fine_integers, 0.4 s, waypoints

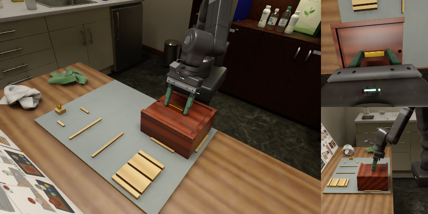R 457 75 124, 31 -3 -95, -9 -100 0, 70. Base. Camera 974 274 539, -70 -36 -61, -51 86 8
45721,7459,12368,30873,-1383,4882,6961,0,0,0

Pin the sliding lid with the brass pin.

46117,6579,14881,30790,-1715,4923,6961,-21,-24,0
